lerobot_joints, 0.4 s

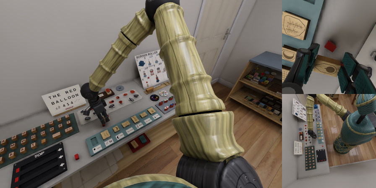R joints 129 26 29 117 109 47 -24, 650 -188 67, 0 -10 -99, 100 -5 0, 49. Torso joints 628. Base. Head -40 40. Camera 115 -56 682, 59 -49 -65, -64 -77 0
{"j1.pos": 128.9, "j2.pos": 26.3, "j3.pos": 28.7, "j4.pos": 116.6, "j5.pos": 109.0, "j6.pos": 47.3, "j7.pos": -23.9, "grip.pos": 44, "t1.pos": 628.3, "forward.pos": 0.0, "left.pos": 0.0, "turn_left.pos": 0.0, "pan.pos": -39.9, "tilt.pos": 40.1}

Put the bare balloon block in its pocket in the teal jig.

{"j1.pos": 129.0, "j2.pos": 19.0, "j3.pos": 33.3, "j4.pos": 121.2, "j5.pos": 109.9, "j6.pos": 45.4, "j7.pos": -11.0, "grip.pos": 36, "t1.pos": 628.4, "forward.pos": 0.0, "left.pos": 0.0, "turn_left.pos": 0.0, "pan.pos": -39.9, "tilt.pos": 40.1}
